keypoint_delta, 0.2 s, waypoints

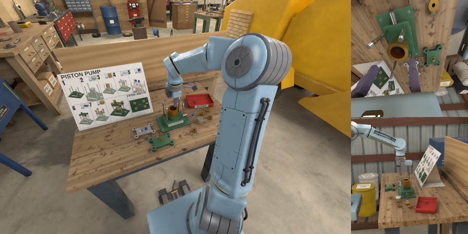R -2 416 533, 0 100 1, 38 0 -92, 70. Base. Camera 573, 0 69 73, 100 0 0

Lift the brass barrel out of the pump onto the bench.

R500509500500500500500500500 B500500500
